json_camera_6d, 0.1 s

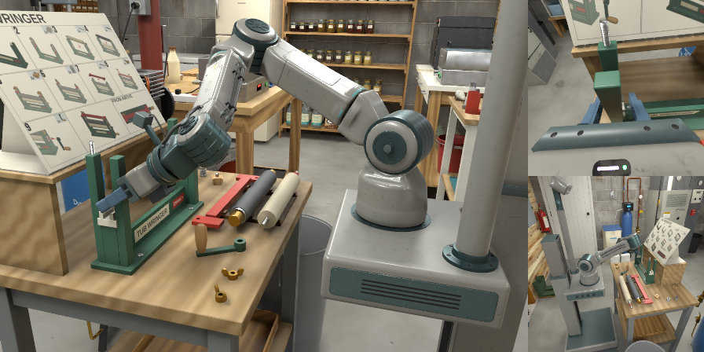R -276 43 804, -80 45 39, 27 -32 91, 46. Base. Camera 461, 2 -94 -34
{"arm": {"position": [-0.276, 0.043, 0.804], "rotation": [-0.537, -0.833, -0.133, 0.268, -0.318, 0.909], "gripper": 0.046}, "base": [0.000, 0.000, 0.000]}

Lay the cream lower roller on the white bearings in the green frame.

{"arm": {"position": [-0.258, -0.001, 0.783], "rotation": [-0.718, -0.693, -0.065, 0.234, -0.328, 0.915], "gripper": 0.052}, "base": [0.000, 0.000, 0.000]}
